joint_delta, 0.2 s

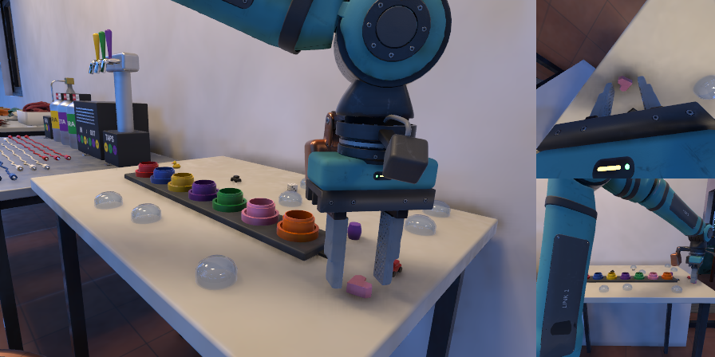R joints 68 8 103 0 69 -109, 310 -609 23, 0 0 -100, -66 75 0, 42. Camera 0 -680 191, 84 50 -23, 52 -86 4

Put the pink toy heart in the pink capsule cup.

R500501501500498495480
